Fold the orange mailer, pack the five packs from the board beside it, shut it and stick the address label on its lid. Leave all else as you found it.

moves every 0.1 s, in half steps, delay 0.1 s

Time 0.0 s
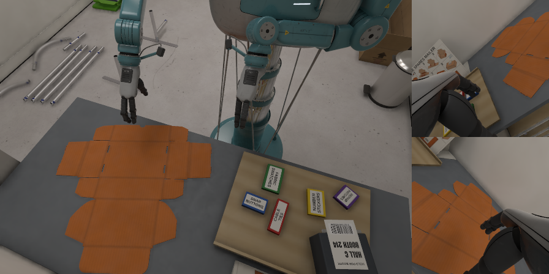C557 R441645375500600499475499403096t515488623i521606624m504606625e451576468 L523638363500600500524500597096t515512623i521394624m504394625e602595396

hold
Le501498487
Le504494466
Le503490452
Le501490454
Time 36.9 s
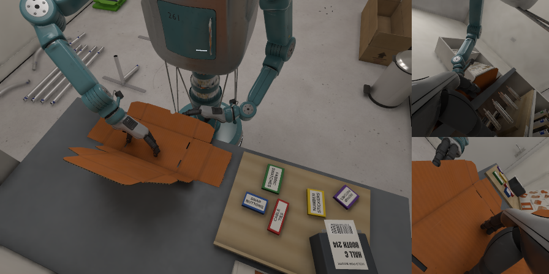C557 R438677356496599486591498460096t515488623i521606624m501608625e380591417 L481688389428568490568573509096t515512623i521394624m505396626e568645444

Rm504498501 L497450495506480472500m498496499
Ri500499500m505498501 L494456491508480473500m498495498e540484486
L489458490507480478500e498498511
Rm505497501 L486460485507478478500m498494498e448512548
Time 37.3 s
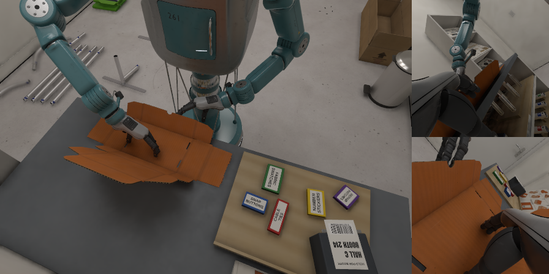C557 R438677356496599486591498460096t515488623i521606624m502608625e380592417 L480679388446582484579557522096t515512623i521394624m504396626e579640444

Rm505497501 L487466481510476475500e417518555
Ri500499501 L483472465512480472500m499494499e415526516
Rm505496502 L479478447513486470500m499494499e426536458
L474492436515492468500e441538409
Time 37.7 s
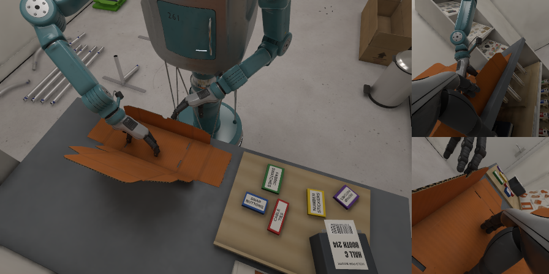C557 R438678356496599486591498459096t515488623i521606624m503608625e380592417 L478672383464592483584540537096t515512623i521394624m504394625e565644451

Rm505495501 L473508432517496467500e452530380
Ri501499500m505495501 L481514447513498476500e469516405
Rm505494501 L494510475505498488500e487506456
L509504510499498502500e524496506
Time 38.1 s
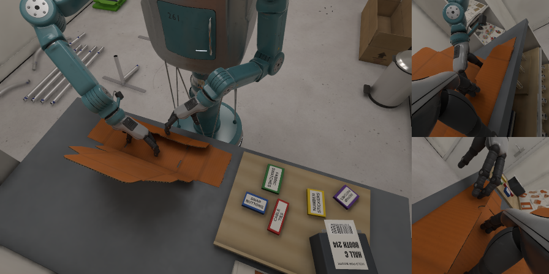C557 R438678356496599485591498459096t515488623i522605624m505608625e380592417 L474671372481598491588521542096t515512623i521394624m506395625e556650430

Ri500499500 L519498537493498514500m496494499e554486545
Rm503494501 L523496552494500516500m497496500e558480560
Rm503494502 L524500556498502509500m498498500e547480557
Ri500498501 L528508549500508502500m499500501
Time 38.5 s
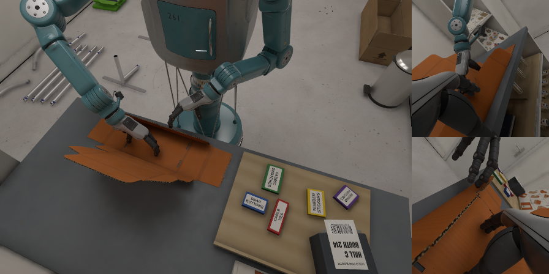C557 R438678356496599485591497459096t515487623i522605624m505607625e379592417 L478670381472595486586531541096t515512623i521394624m502389624e566646440

Ri499497501m502494502 L535512541502514500500m500502501
Ri499495501 L545502534
Ri499495501m502493501 L556488528500498500500m502503500
Ri500495501 L544486518500494500500m502503500
